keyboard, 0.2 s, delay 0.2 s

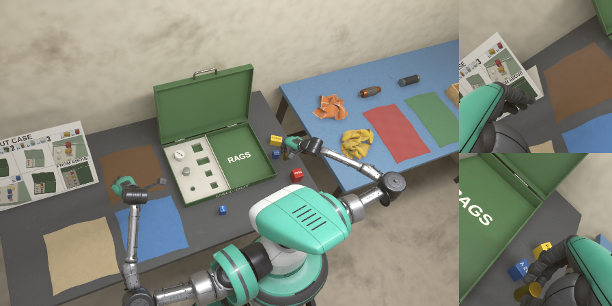R 442 1529 1003, 0 100 -1, -50 1 87, 12, tips 16 32 124, 24 58 126, 6 60 126, -10 42 58, -21 41 53. L -200 1353 668, 1 100 1, 53 0 -85, 96, tips 15 12 123, 21 -106 124, 4 -106 125, -13 -107 122, -28 -104 102. Base. Camera 1637, 10 83 54, 99 -12 0

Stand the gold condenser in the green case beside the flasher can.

R> a39 r3 s14 x12 thumb 0 2 -1
